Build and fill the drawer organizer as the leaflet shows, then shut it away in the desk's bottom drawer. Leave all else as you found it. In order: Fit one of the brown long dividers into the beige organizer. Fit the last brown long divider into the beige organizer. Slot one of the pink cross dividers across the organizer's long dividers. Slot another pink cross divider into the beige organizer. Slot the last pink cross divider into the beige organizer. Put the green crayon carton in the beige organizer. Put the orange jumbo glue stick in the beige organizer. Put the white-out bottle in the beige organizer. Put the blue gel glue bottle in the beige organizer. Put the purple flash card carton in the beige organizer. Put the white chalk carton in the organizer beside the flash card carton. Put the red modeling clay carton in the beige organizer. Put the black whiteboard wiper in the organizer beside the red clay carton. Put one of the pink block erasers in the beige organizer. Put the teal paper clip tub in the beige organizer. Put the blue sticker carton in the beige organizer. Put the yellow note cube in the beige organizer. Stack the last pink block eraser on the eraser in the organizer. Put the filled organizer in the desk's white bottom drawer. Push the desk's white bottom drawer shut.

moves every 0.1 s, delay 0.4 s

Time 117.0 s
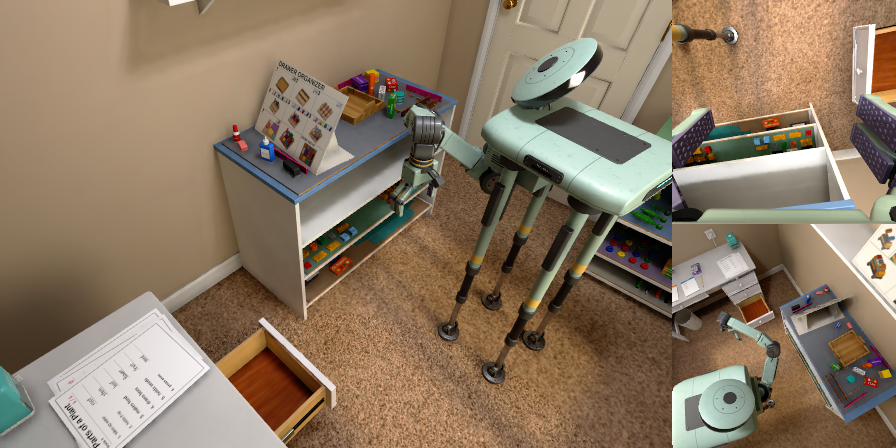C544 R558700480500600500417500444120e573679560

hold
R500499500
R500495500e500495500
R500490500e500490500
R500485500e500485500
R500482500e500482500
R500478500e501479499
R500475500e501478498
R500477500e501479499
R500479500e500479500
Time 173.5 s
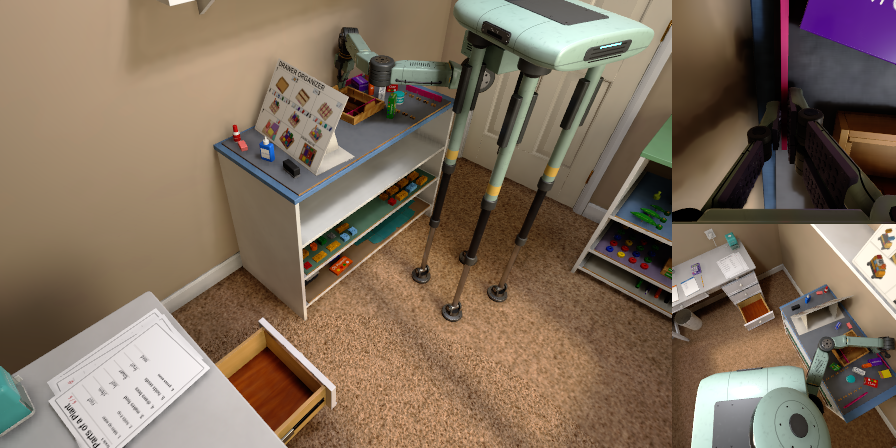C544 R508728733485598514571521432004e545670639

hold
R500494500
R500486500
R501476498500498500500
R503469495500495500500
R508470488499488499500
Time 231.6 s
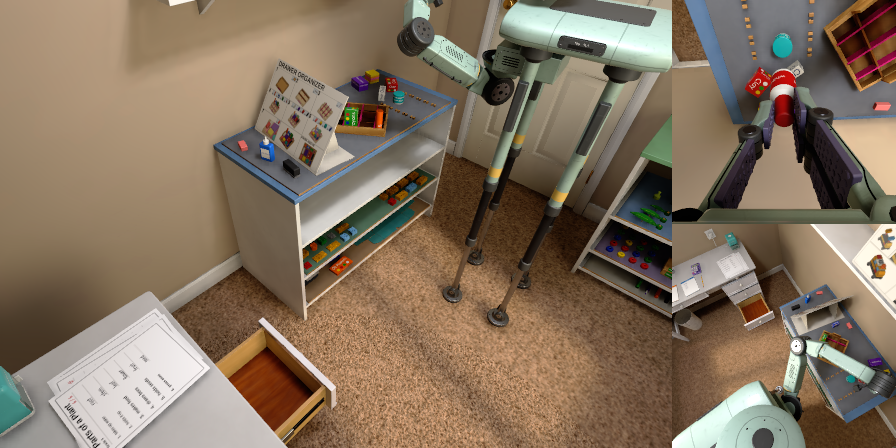C544 R581646694484597518425500434017e567627605

R477504493500484500500
R463514488499475500500
R453526485499468501500
R448531483499465501500
R448530482499465501500
R449528480498465501500
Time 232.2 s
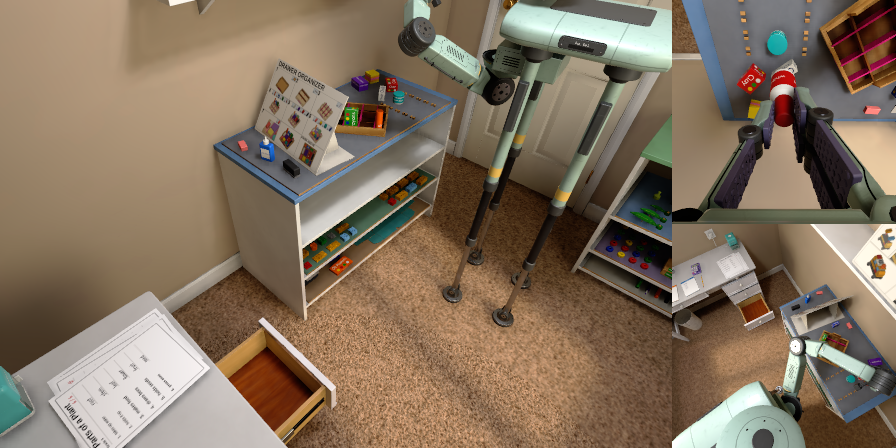C544 R572649691481597514441500419017e568626602

R449527479498466501500
R447527476499465501500
R449526475499465501500
R451527471499464500500
R456528470499466500500
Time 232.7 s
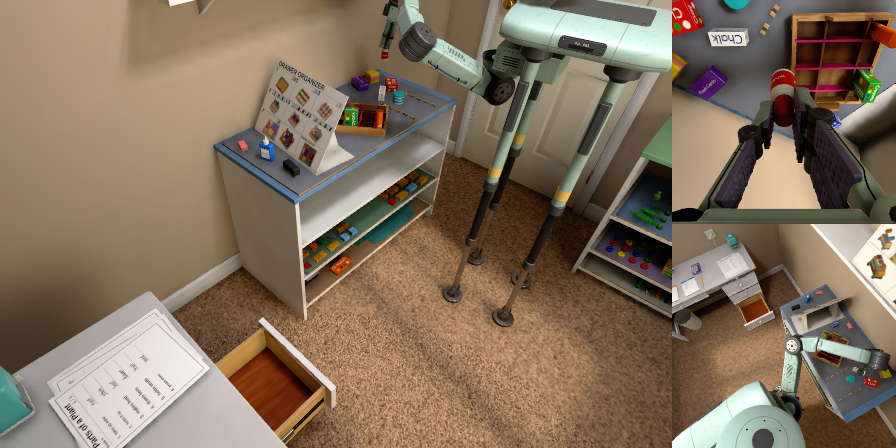C544 R547663682477597498496497400017e567629597

R460530466498465500500
R464532463498465500500
R470534461499465500500
R474535459499465500500
R478534460499467500500
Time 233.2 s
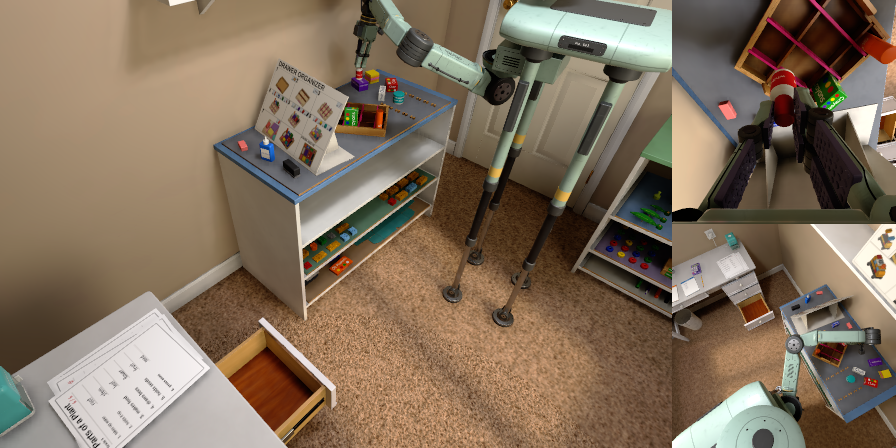C544 R519680665486597481563494422017e565634596

R482531464500471499500
R488522475500480499500
R492514484500487500500
R497506494
R499501498
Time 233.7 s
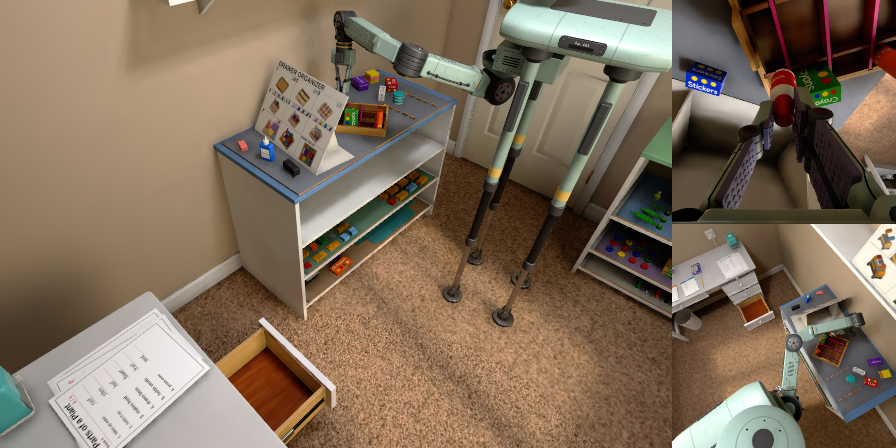C544 R506696647500597475594492468017e562643590

R500499500500500500500
hold
R500501501
R500506501
R500513501
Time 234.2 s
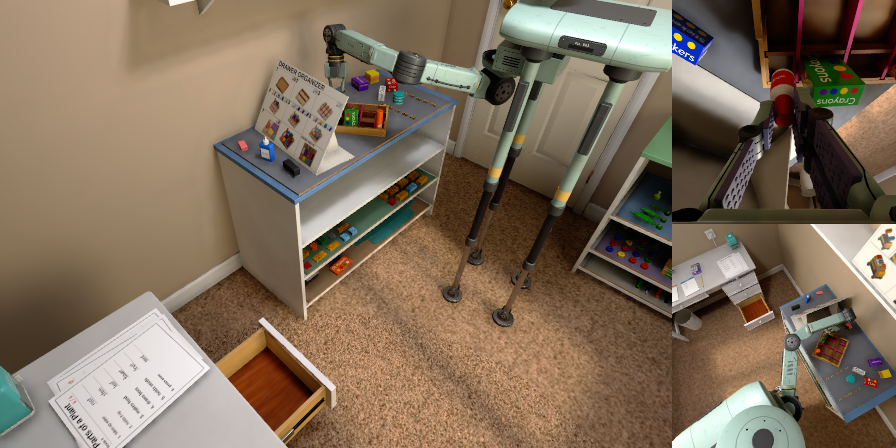C544 R503702640504597475598491484017e562645589

R500519500499500500500
R500522499
R501522499
R500518499
R500513499
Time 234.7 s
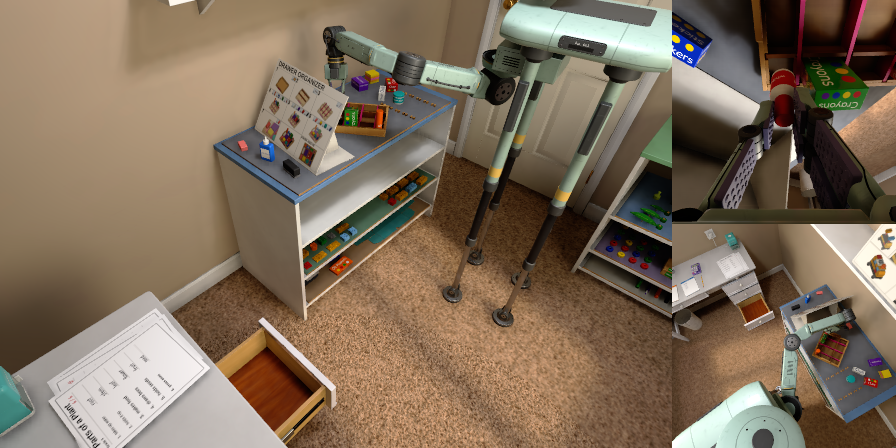C544 R503705641505597475598491484017e561647589

R500508500
hold
R500501500500500500510
R500500500500500500505
hold
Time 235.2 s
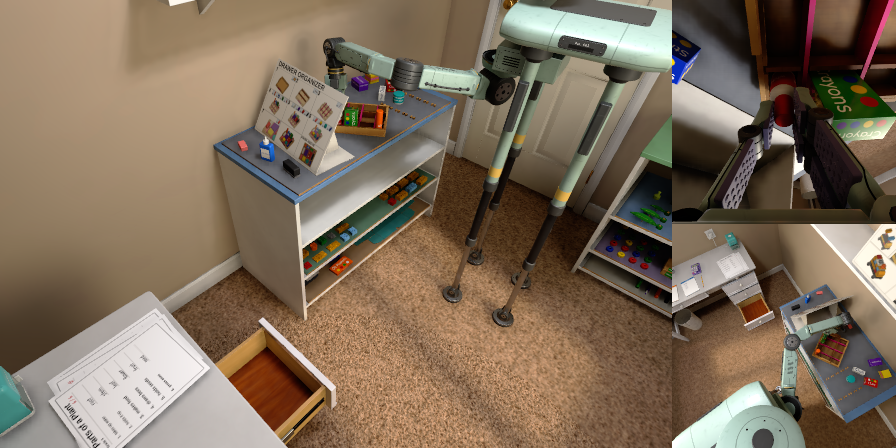C544 R503715640505597474598491484017e560652588

hold
hold
hold
hold
hold
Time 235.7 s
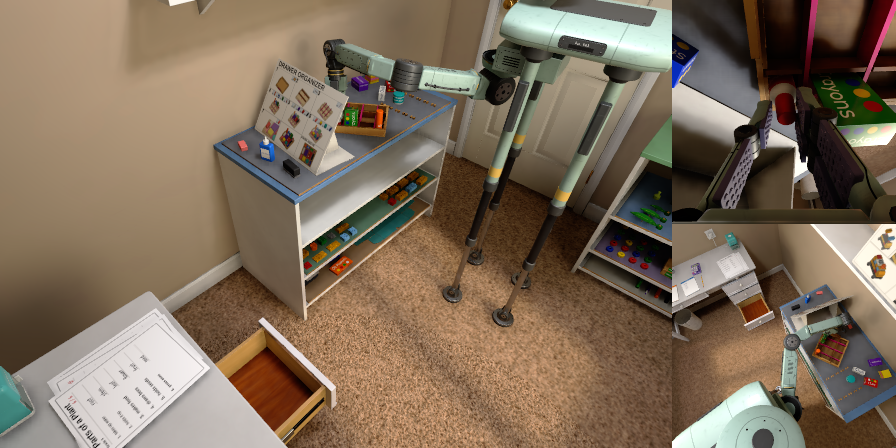C544 R503715640505597474598491484022e560652588

R499500500
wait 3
R500490500502500500500
R501478499503500501500
R503460497505500501500
R506447494507501501500
R514441486507501501500
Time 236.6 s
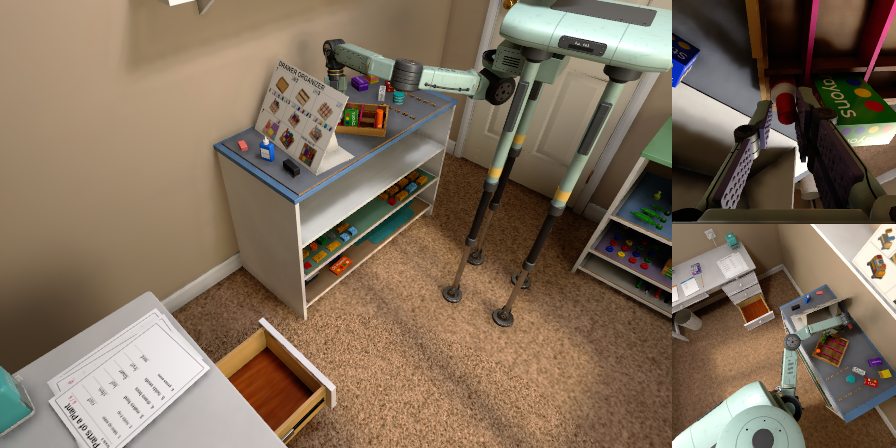C544 R503713640505597476598491484022e560651588

R523442479507500501500
R527446474506500501500
R529446472506500500500
R529447472506500500500
R528450475507500500500e524491473
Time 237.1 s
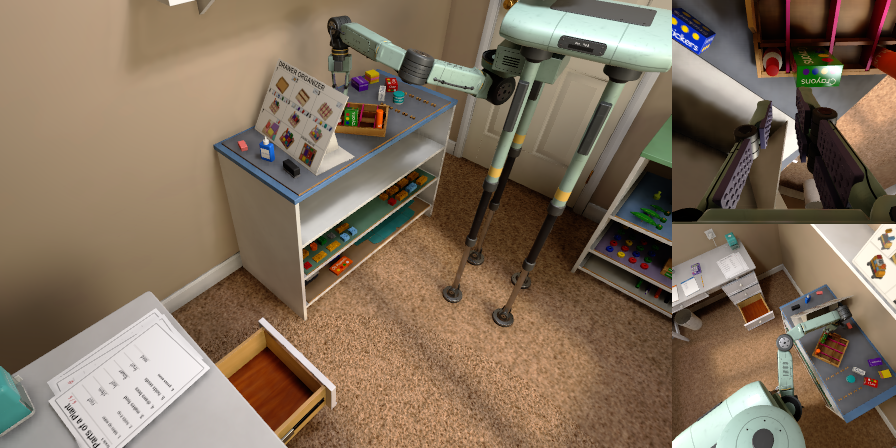C544 R509687635502599487598496482022e569639577

R521461481506500500500e514502479
R513476487504500500500e507504488
R506489494502500499500
R502497498
hold
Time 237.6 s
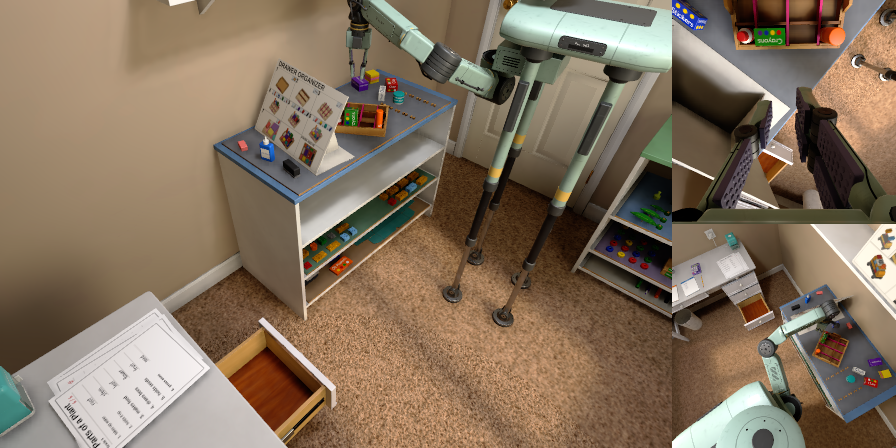C544 R524660621499600499598501482022e582632561

hold
hold
hold
Re494508500
Re489516501
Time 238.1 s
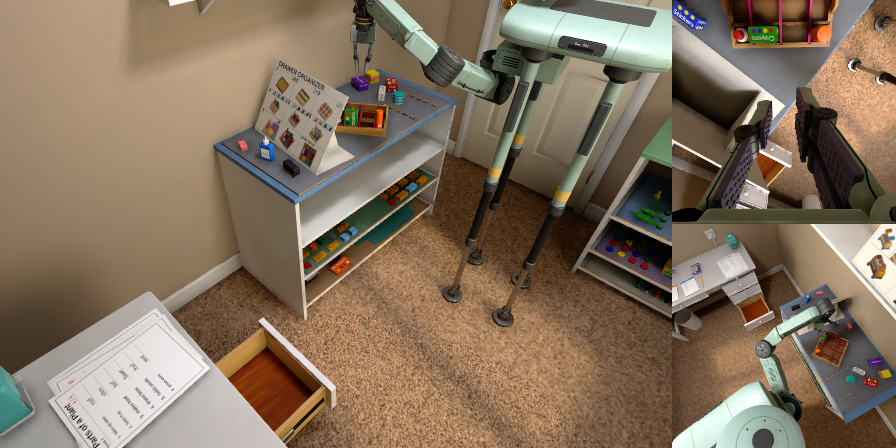C544 R525658620500600500598500482022e583632560

Re489516502
hold
hold
hold
hold
B502502501
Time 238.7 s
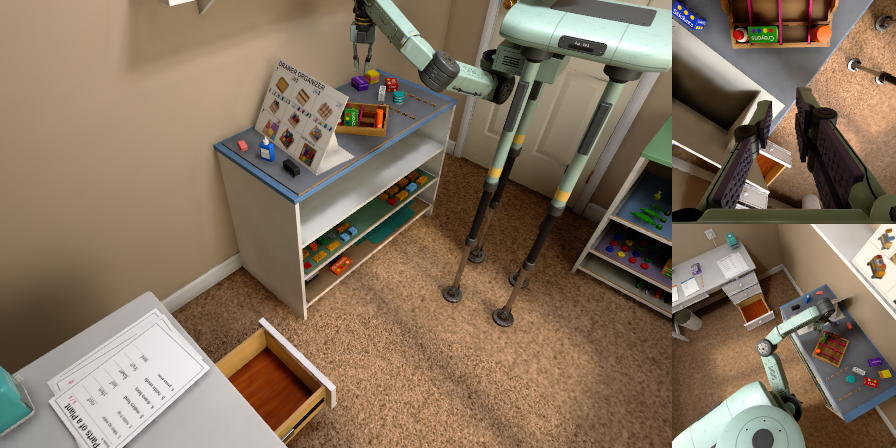C544 R524658620500600500598500482022e579637560

B510507507
B522515515
B534523523
B543529528
B548533531
B548533531
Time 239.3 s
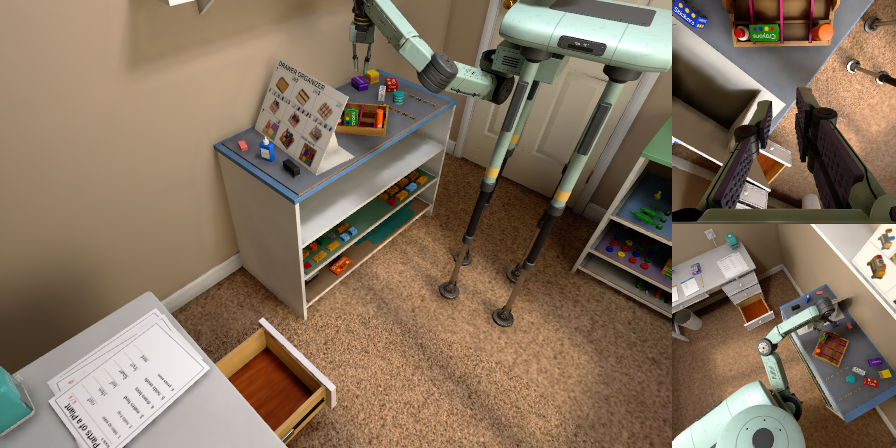C544 R519657617499600500599500484022e574637558

B544531529
B536525524
B525518517
B512509509
hold
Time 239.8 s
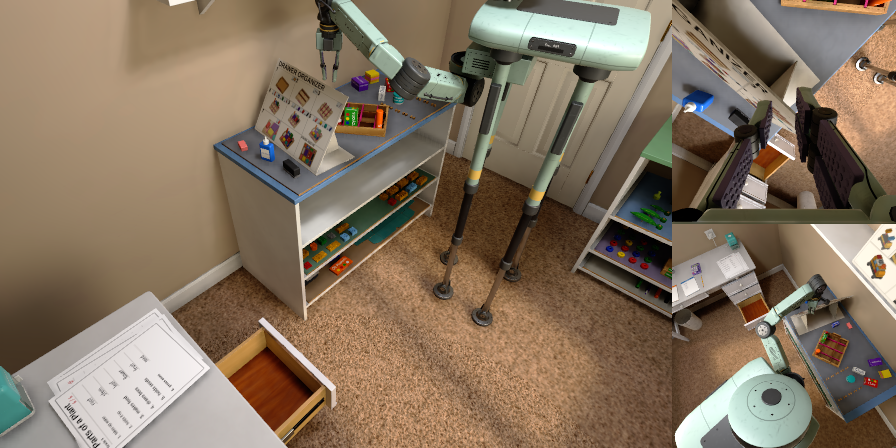C544 R489658599500600500600500494022e548637545

hold
hold
hold
hold
hold
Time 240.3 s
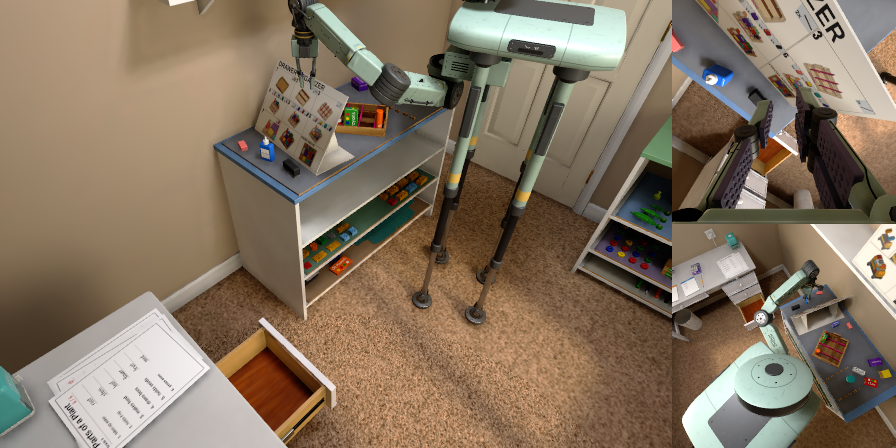C544 R478658590500600500600500498022e541637540

R494506499500495500529e502495501
R486514498500489500500e503491503
R475525496500480500500e496498505
R465535495500472500500
R459542494500467500500
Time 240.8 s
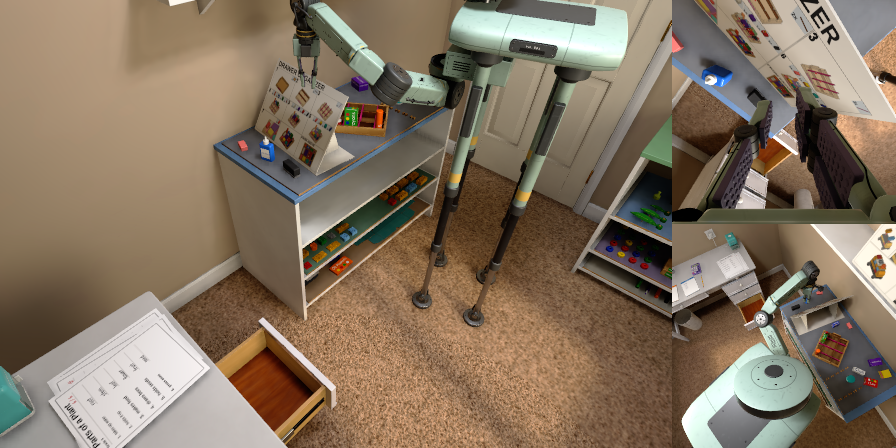C544 R478658590500600500600500499022e542636540

R457544494500465501500
R456545494500464501500
R457544494500465501500
R458544494499466501500
R463538495499470502500
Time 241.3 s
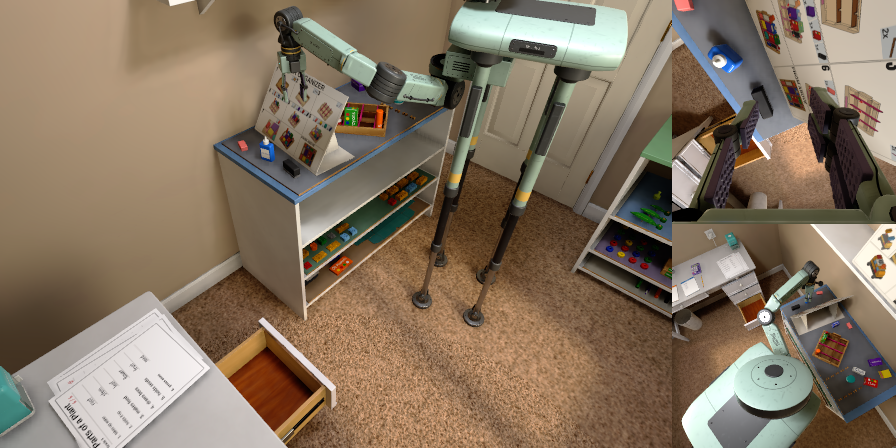C544 R458678587501600500587499550051e534640546

R472528496499477502500
R483517497500486501500
R492508499500494501500
hold
hold
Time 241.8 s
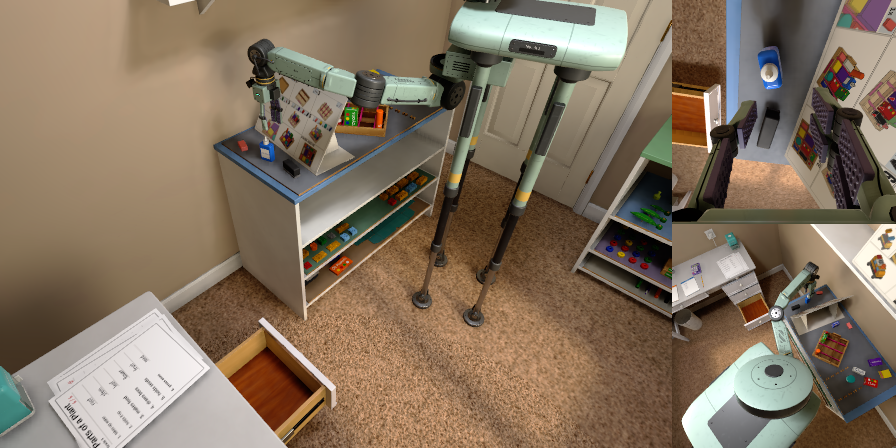C544 R440697585501600500549499587051e523650556

hold
hold
hold
hold
R500500501
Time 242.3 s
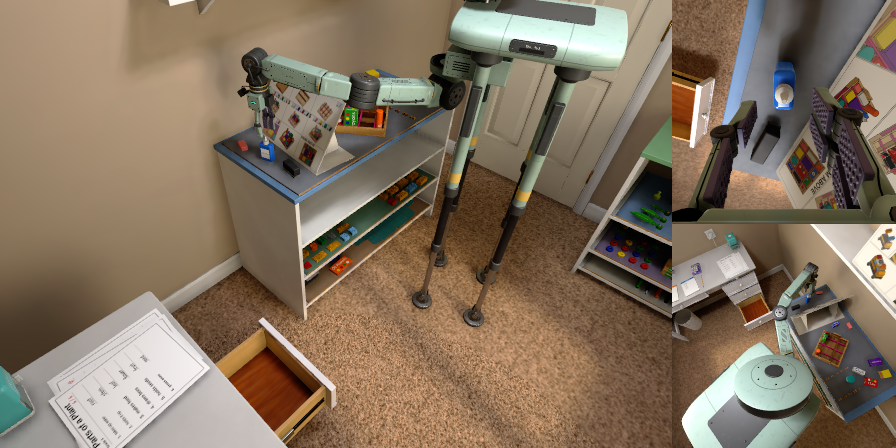C544 R437700584500600500542500591051e522651557

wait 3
R501506500
R501514500
R500526499500501500500
R499533499500502500500
R500532500500502500500
R500527500
R500519500
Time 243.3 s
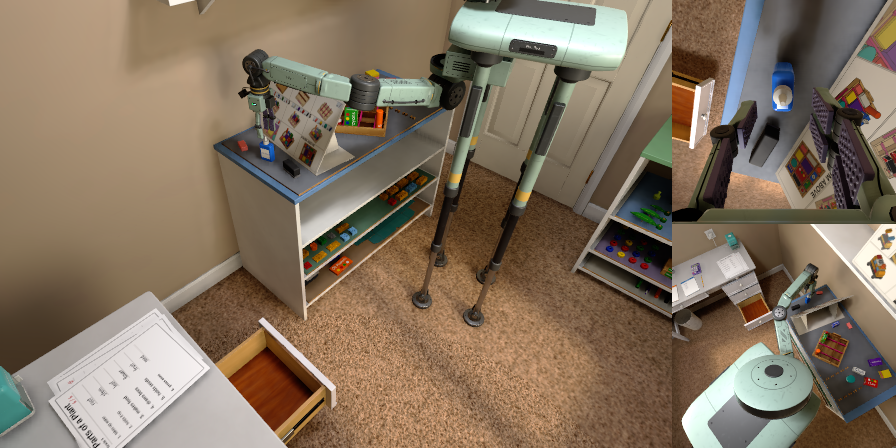C544 R437706585500600500542500591051e522654556

R500512500
R500504500
hold
R500499500500500500466
R500500500
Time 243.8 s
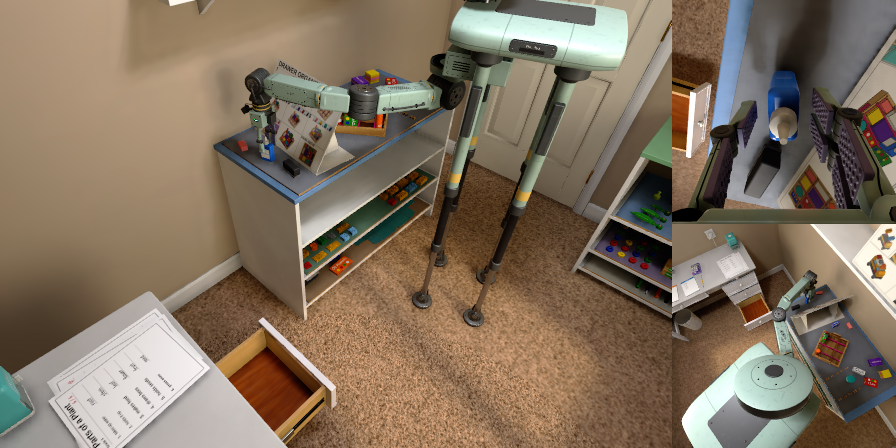C544 R437718585500600500544500590051e522660554

hold
hold
hold
hold
hold
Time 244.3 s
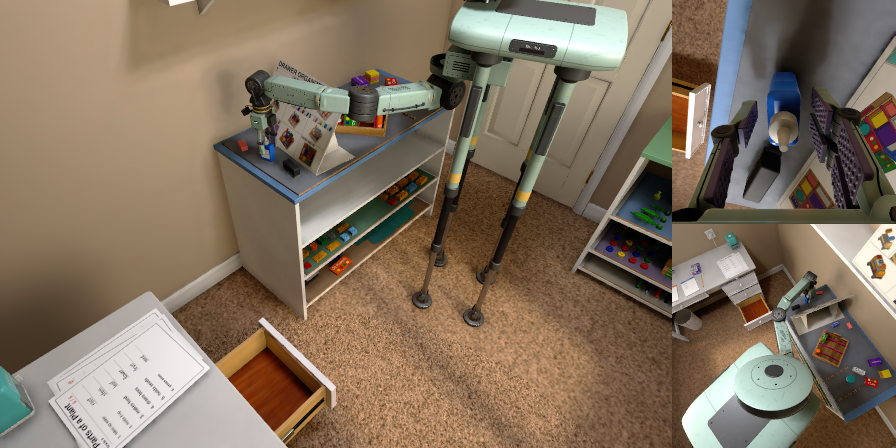C544 R437719584500600500544500590040e522660554

hold
hold
hold
hold
hold
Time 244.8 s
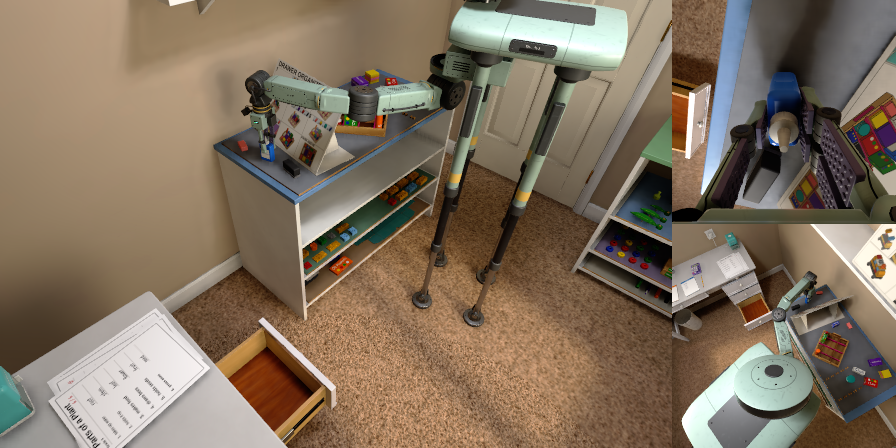C544 R437719584500600500544500590026e522660554

R510486496
R522471491
R535461484
R544461481
R549464479
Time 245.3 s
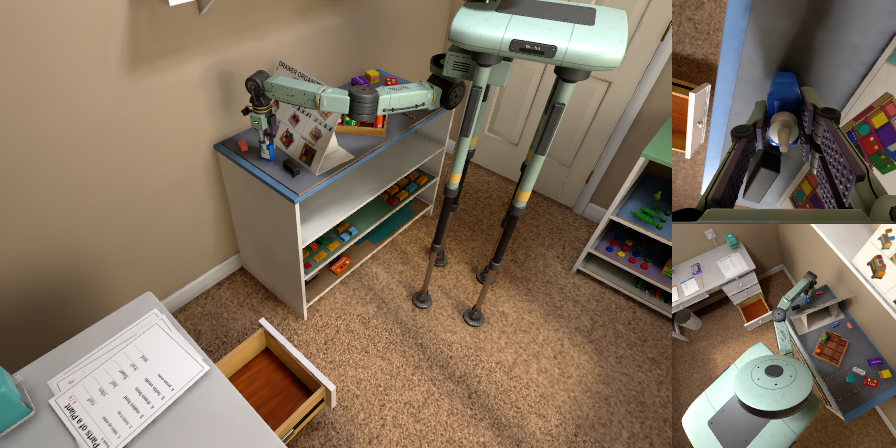C544 R438717584500600500544500590026e523659553

R552467477
R554475476
R557481475
R559487475
R559490475
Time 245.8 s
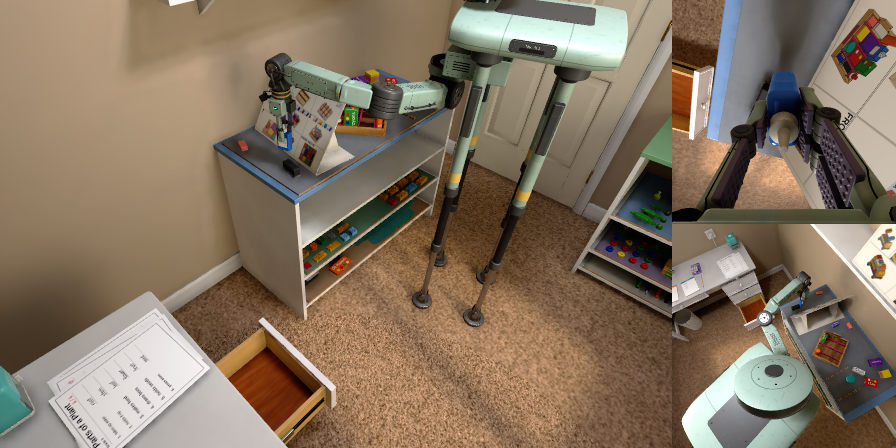C544 R463697573499600500544501590026e542647535

R558491476
R555491477
R543493481
R527496488
R513498495
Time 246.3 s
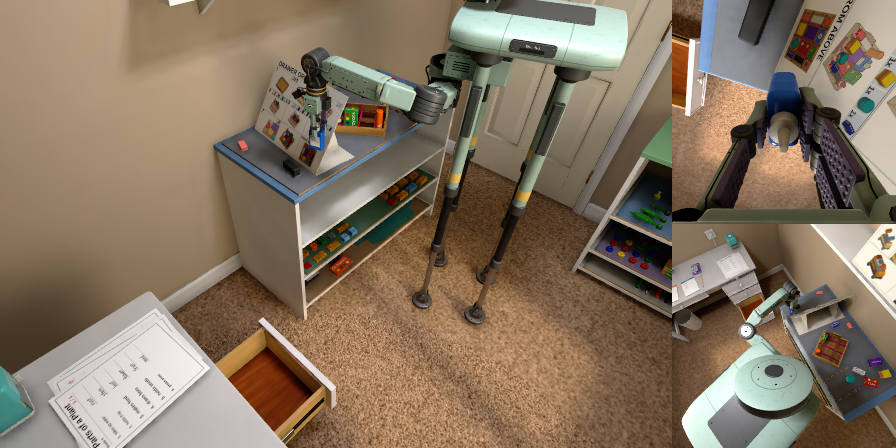C544 R494690560499600500544501590026e571643520

hold
hold
R500500500
B499499500
B493494500
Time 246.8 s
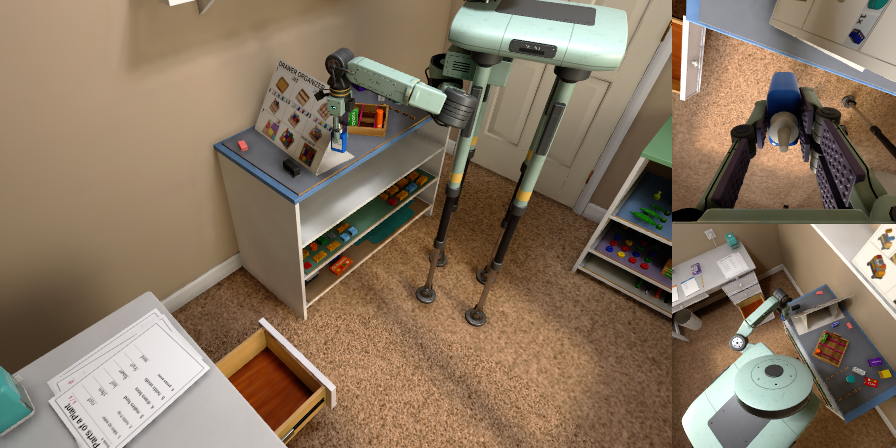C544 R504689555500600500544500590026e585643517

B484486501
B474477502
B466470502
R501499500 B463467502
B463467502
B469472502
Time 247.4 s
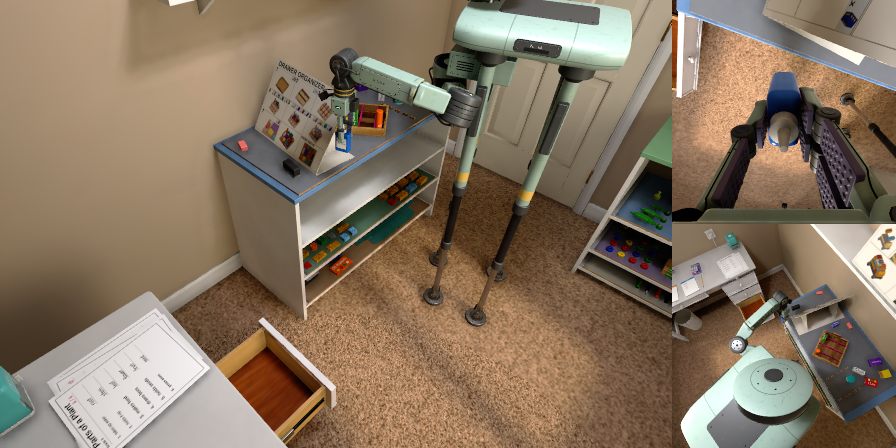C544 R514689558500600500544500590026e592643519

B477479501
B488489501
hold
hold
hold
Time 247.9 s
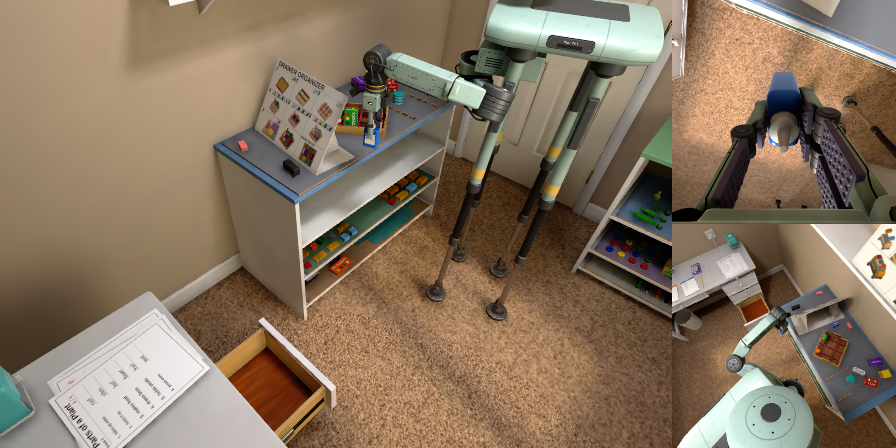C544 R535689563500600500543500590026e616643525

hold
hold
hold
R500493513500498500500
R499487528500496500500
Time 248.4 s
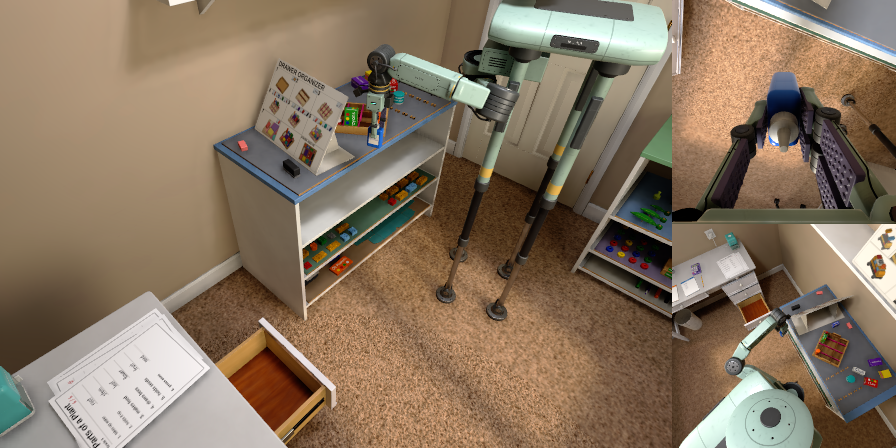C544 R536689563500600500543500590026e616643525

R498486546500494500500
R498489557500492500500
R498487561500491500500e463492513
R499485561500492500500e459496515
R498490560501493500500e455502517
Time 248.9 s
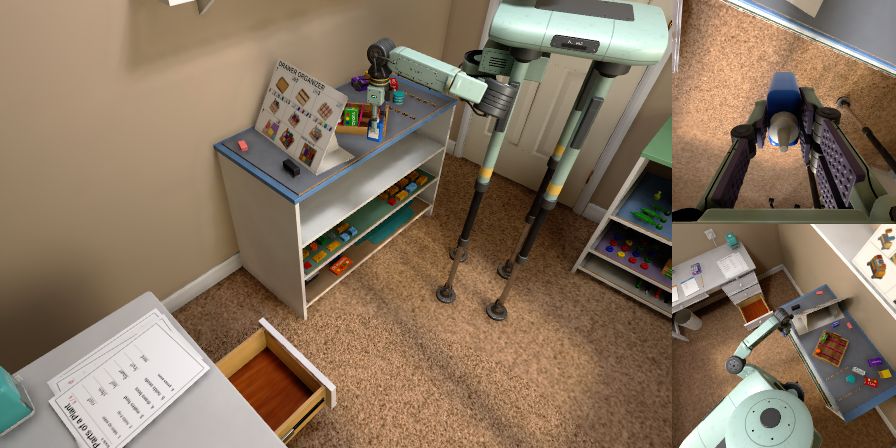C544 R535684577500600500536500593026e612639528

R498497560501494500500e457498521
R498509559501494500500e458500523
R499518559500494500500e454508525
R499525554501495500500e458510525
R498528547501497501500e467506524
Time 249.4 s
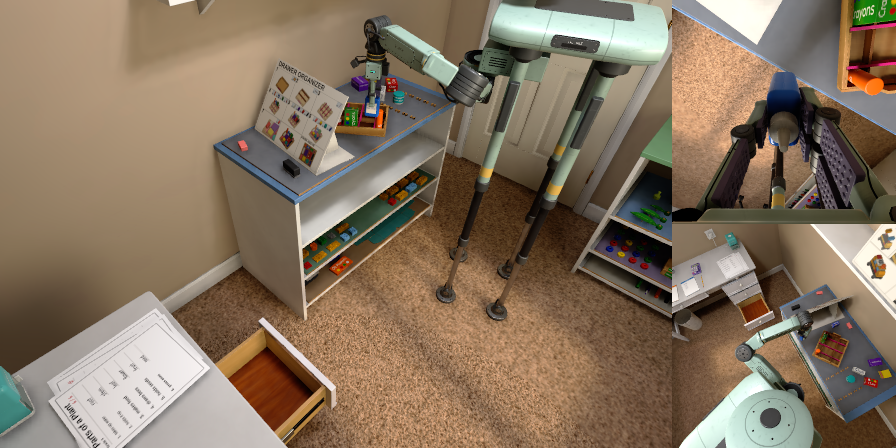C544 R534680609500600500524500597026e590635537

R499532535501497501500
R499534524
R499535512
R499532504
R500525500
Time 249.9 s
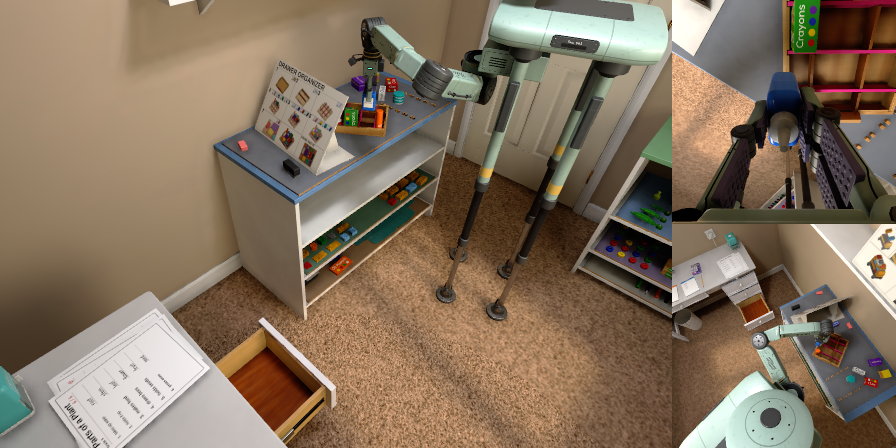C544 R534693632500600499516501599026e571638550

R500515499
R500506499
hold
hold
hold
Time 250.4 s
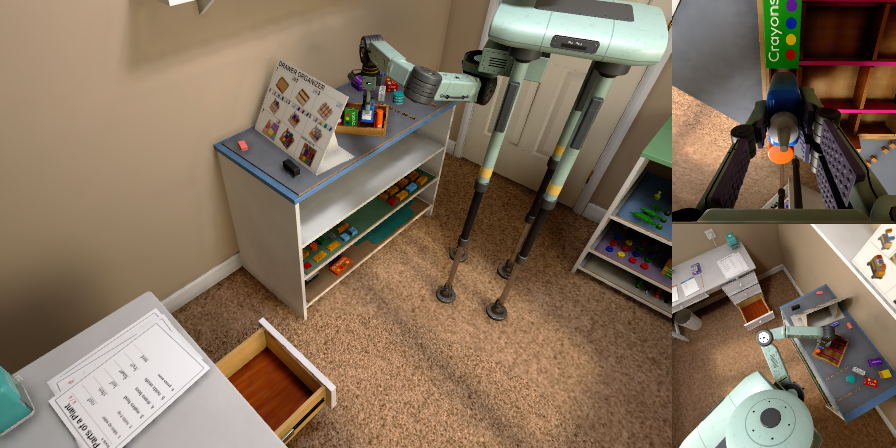C544 R534707636500600500516500599026e567643551

hold
hold
R499500499
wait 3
R501508500
R501516500500499500500
R500518500
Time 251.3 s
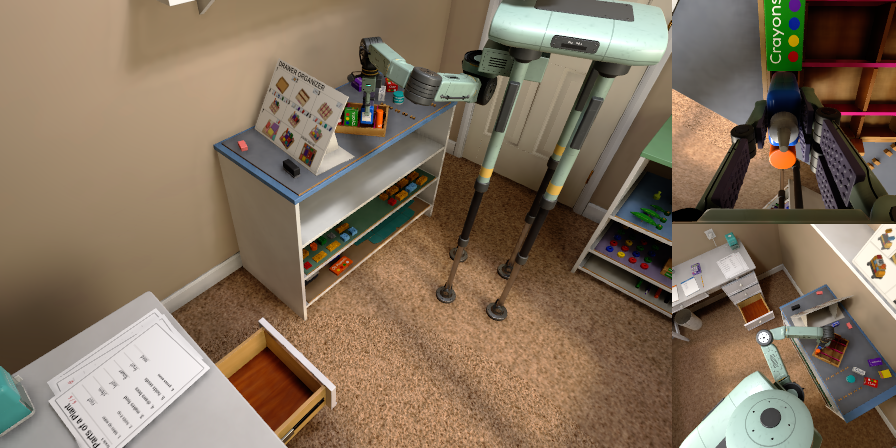C544 R534708635500600500516500599026e567644551

R500516500
R500512500
R500508500
hold
R500501500500500500511
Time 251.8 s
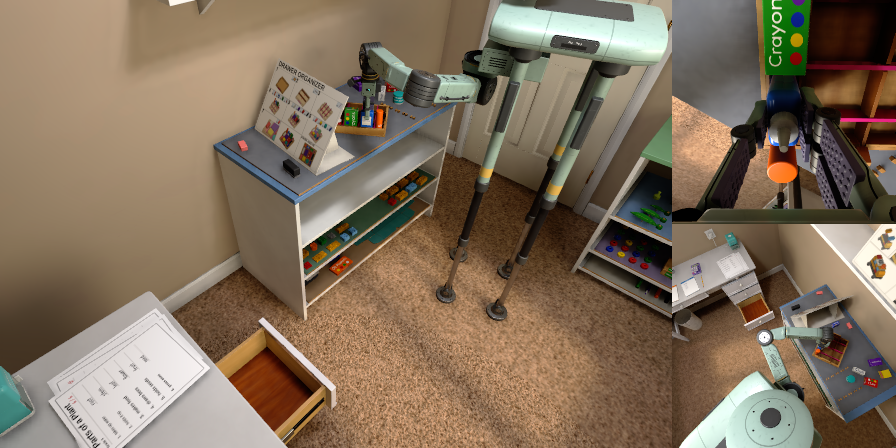C544 R534714635500600500515500599026e566646551

hold
hold
hold
hold
hold
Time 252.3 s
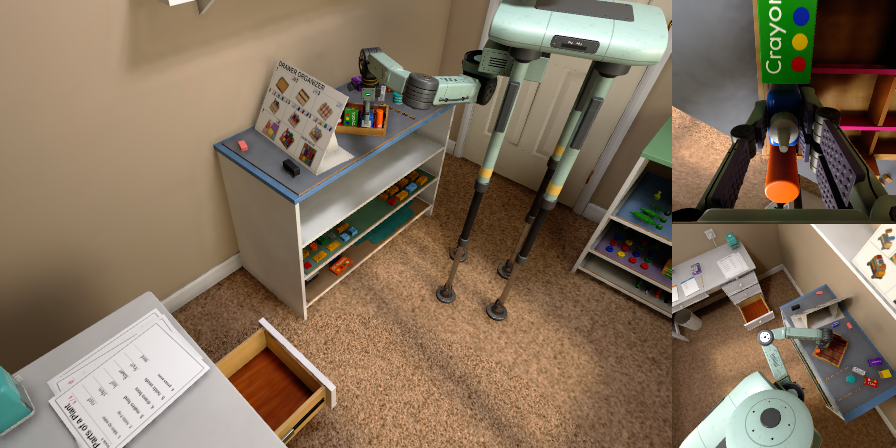C544 R534717635500600500515500599026e565648551

hold
hold
R500494500500500500539
R500486500
R500474502500501500500
R500465505500502500500
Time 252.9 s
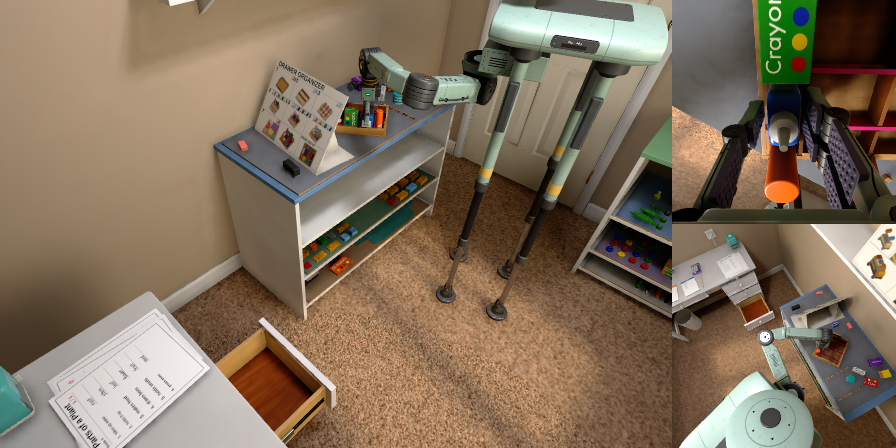C544 R534717635500600500515500599037e565647551

R500459513500505500500
R500457523500508500500
R499457534499511500500
R499459542499514499500
R499469547500515499500
